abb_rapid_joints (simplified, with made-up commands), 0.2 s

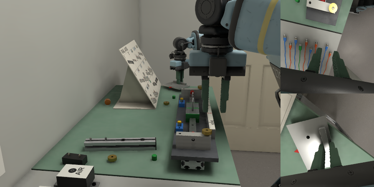R joints 104 76 -85 90 -93 84 55, 473 -522 896, 0 0 -100, -65 -76 0, 11. L joints 146 79 -101 124 -74 103 -44, 370 379 1066, 0 0 -100, -100 1 0, 26. Torso joints 422. Base. Camera 428 964 1268, 17 -94 -28, -98 -17 -3
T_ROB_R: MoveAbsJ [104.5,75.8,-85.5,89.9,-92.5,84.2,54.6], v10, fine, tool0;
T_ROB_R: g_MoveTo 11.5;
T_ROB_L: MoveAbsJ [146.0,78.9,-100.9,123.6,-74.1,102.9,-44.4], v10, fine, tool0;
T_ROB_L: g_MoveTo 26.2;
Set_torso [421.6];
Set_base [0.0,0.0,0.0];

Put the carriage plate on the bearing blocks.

T_ROB_R: MoveAbsJ [106.2,75.8,-83.6,97.7,-92.3,88.2,52.9], v300, fine, tool0;
T_ROB_R: g_MoveTo 0.2;
T_ROB_L: MoveAbsJ [146.0,78.9,-100.9,123.5,-74.2,102.9,-44.5], v10, fine, tool0;
Set_base [-0.1,-0.1,0.0];
